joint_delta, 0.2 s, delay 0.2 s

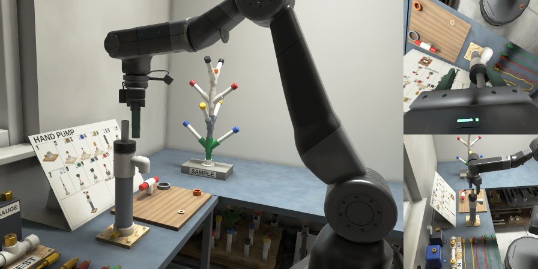R joints -23 37 61 -1 83 145, 606 162 305, 0 -2 -100, -85 53 -1, 75. Torso joints 470. Base. Camera -146 614 476, 72 -67 -20, -67 -74 6

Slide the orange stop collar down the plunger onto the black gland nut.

R571514539457463183477
